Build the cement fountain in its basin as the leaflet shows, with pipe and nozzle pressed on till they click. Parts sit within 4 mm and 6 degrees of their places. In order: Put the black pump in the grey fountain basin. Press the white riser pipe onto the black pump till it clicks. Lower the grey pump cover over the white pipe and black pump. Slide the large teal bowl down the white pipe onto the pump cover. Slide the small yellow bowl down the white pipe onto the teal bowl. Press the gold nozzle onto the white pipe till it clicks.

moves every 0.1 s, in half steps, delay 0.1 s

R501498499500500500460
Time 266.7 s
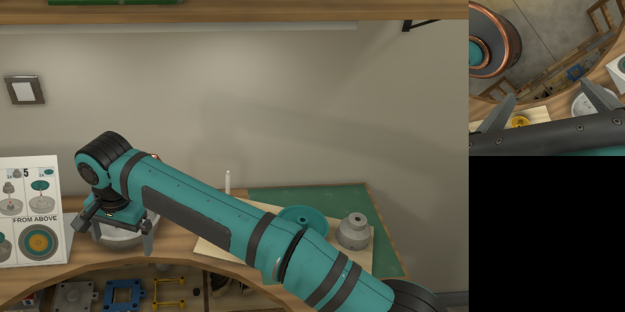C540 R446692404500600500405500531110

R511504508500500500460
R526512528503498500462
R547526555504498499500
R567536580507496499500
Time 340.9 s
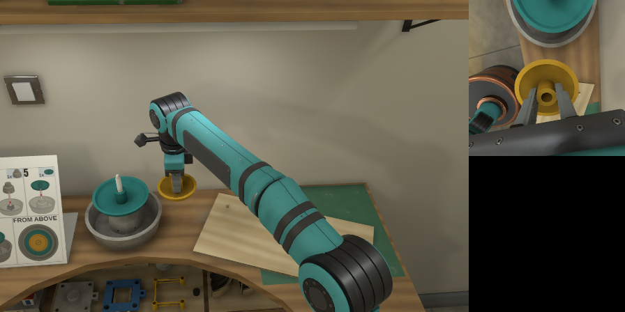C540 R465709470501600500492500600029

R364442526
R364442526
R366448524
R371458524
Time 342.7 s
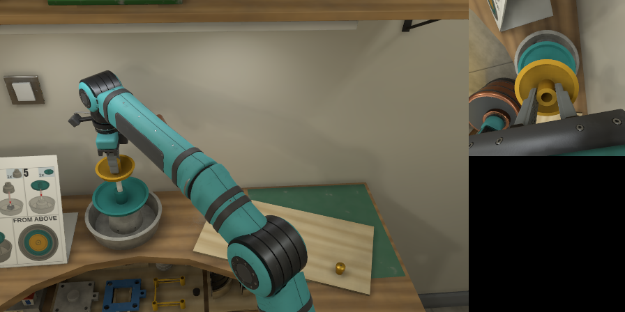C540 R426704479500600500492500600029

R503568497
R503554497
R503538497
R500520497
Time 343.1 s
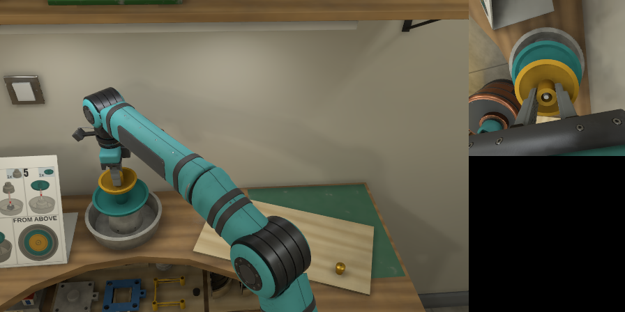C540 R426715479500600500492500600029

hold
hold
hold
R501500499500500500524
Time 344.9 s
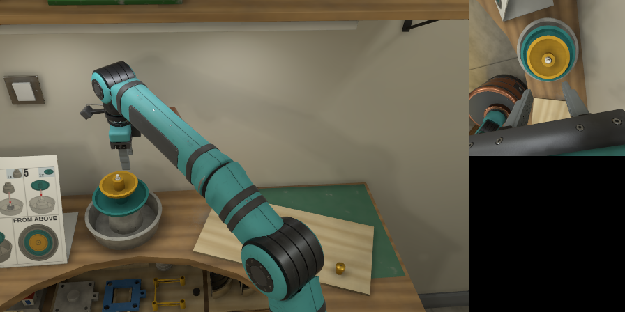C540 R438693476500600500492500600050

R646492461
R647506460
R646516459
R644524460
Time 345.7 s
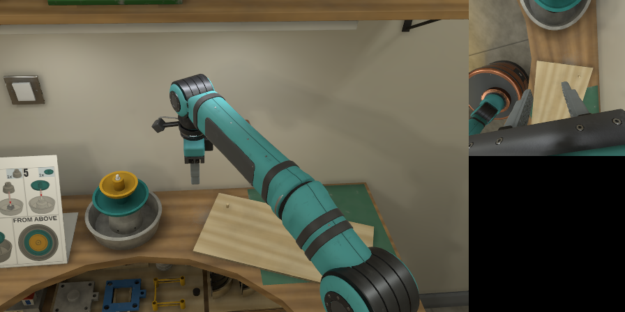C540 R483695463500600500492500600050

R641542463
R641542463
R640542461
R641542460
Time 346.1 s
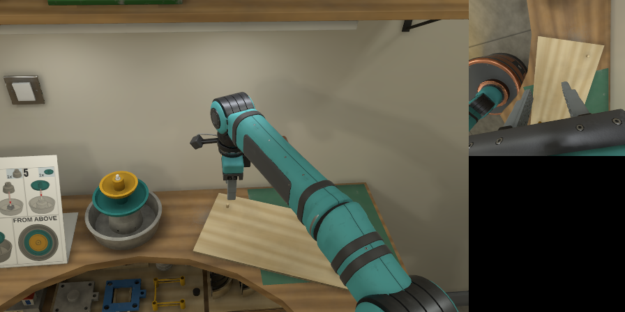C540 R506703457500600500492500600050

R641542460
R641542463
R641542463
R641542463
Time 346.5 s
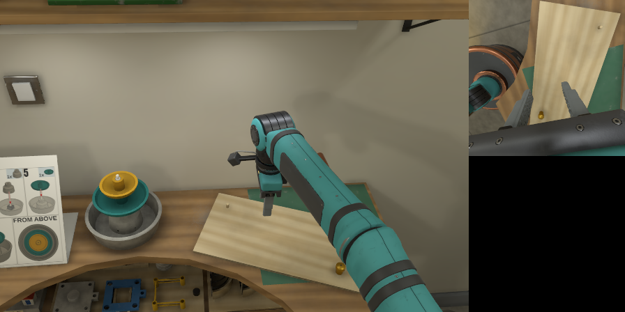C540 R528710451500600500492500600050

R640544461
R638548463
R637554464
R633564466
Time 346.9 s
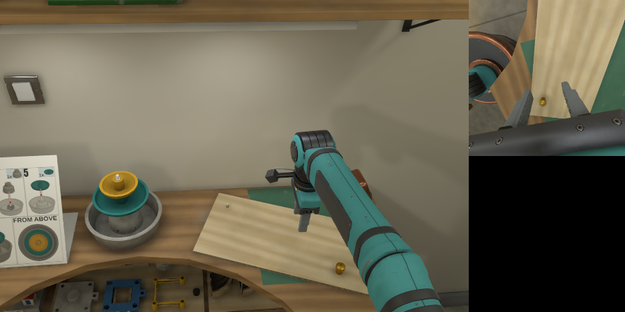C540 R550717445499600500492500600050

R626574467
R609590470
R590600477
R562594483
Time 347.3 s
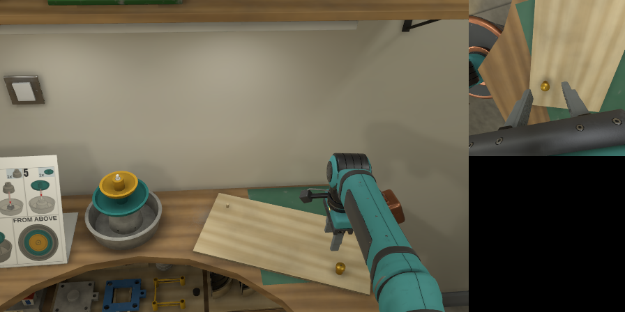C540 R570729439499600500492500600050

R535578490
R516548496
hold
hold
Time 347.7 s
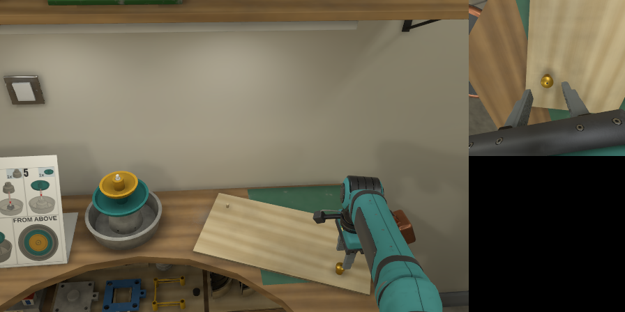C540 R578743437500600500492500600050

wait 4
R499498499
hold
hold
R499512499
R499526499
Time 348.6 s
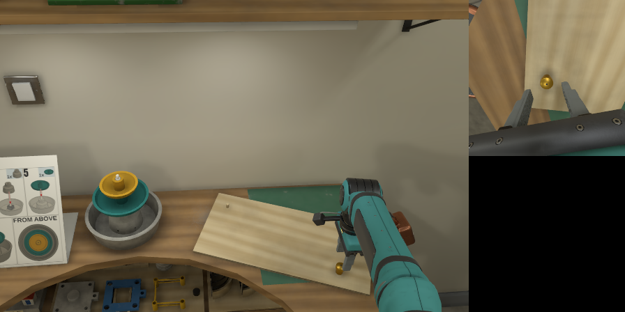C540 R578744437500600500492500600050

R499544499
R499552499
R499548499
R499538499
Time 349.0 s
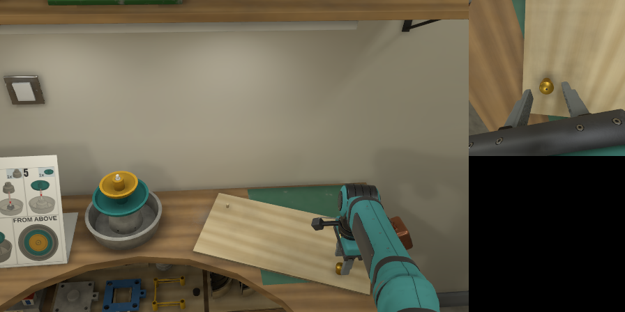C540 R578750437500600500492500600050

R499522499
hold
hold
R500498497500500500460
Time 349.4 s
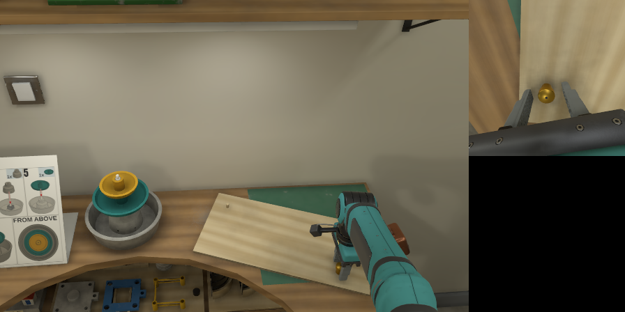C540 R578755438500600500492500600050

R501498499500500500460
R501498499500500500460
R501498499501500501475
hold
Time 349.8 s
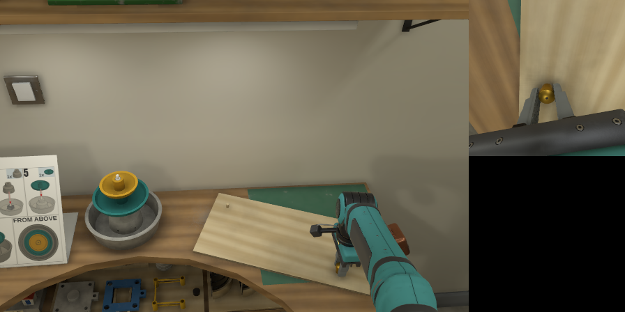C540 R578755438500600500492500600023

hold
R499498499
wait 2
R494474500
R483450503
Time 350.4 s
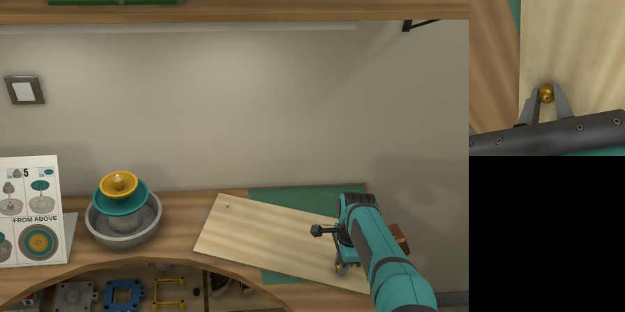C540 R578755438500600500492500600023

R451430510
R417426519
R388434527
R374444530
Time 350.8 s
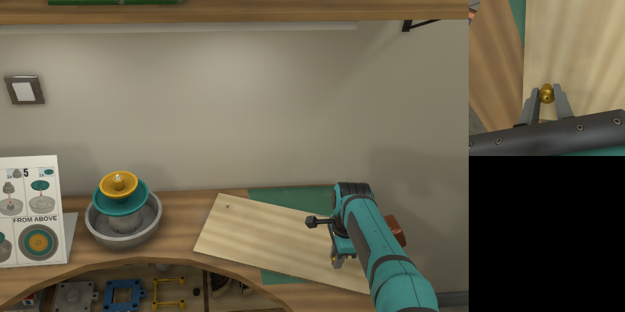C540 R572746439500600501492499600023

R367452531
R364454531
R364454531
R364454531
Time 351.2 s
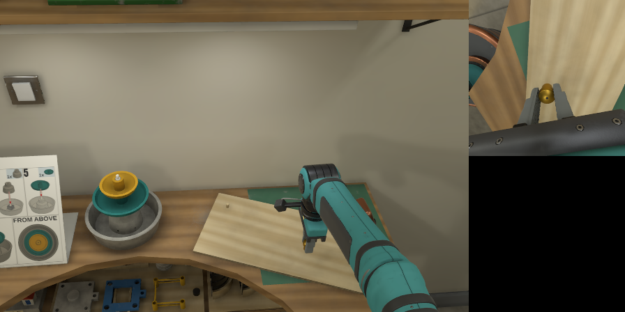C540 R552738445501600500492500600023

R364456531
R364456531
R364456531
R363454533
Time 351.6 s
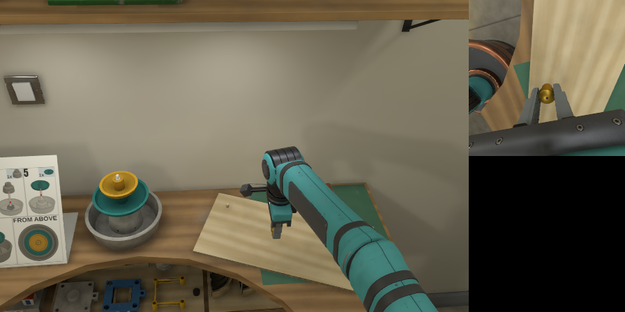C540 R531731450501600500492500600023

R364454531
R364454531
R364456531
R364456531
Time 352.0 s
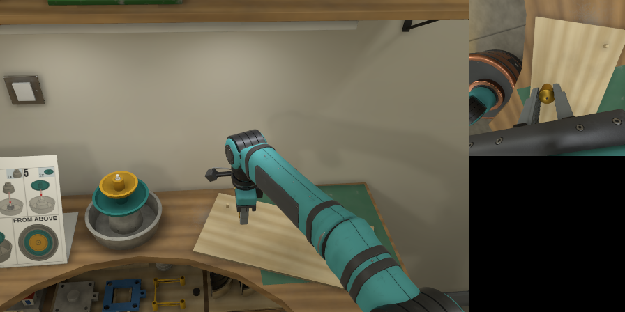C540 R509724456501600500492500600023

R366456533
R366454533
R367454531
R367454531
